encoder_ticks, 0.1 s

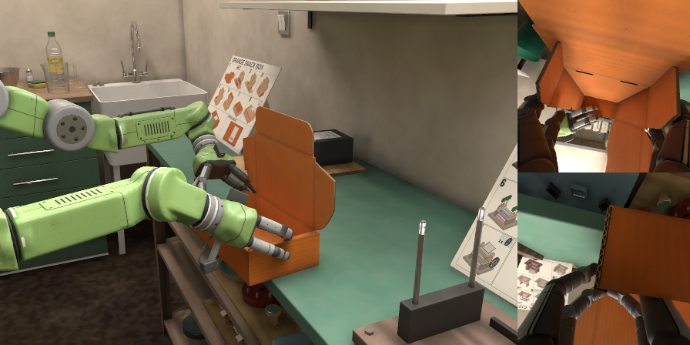R joints -14 -48 68 72 -4 -41 -74, 555 -116 61, 84 6 -53, -18 97 -18, 6, tips 18 -13 147, 18 9 144, -18 10 144, -18 -4 142. L joints 14 3 47 39 98 -125 -130, 538 107 52, 3 -82 -57, 97 16 -19, 126, tips 19 87 138, 18 -83 141, -18 -68 148, -18 74 146. Torso joints 753. Base. Camera 206 -845 470, 37 87 -32, 92 -39 -1
1889,1499,2824,2865,2004,1582,1203,6,18,-13,147,18,9,144,-18,10,144,-18,-4,142,2210,2086,2584,2497,3166,629,566,126,19,87,138,18,-83,141,-18,-68,148,-18,74,146,753,0,0,2048

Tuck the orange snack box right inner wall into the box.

1887,1492,2821,2873,1992,1583,1206,8,18,-15,147,18,11,144,-18,11,144,-18,-5,142,2210,2088,2584,2495,3167,627,567,126,19,87,138,18,-81,142,-18,-70,147,-18,74,146,752,0,0,2048
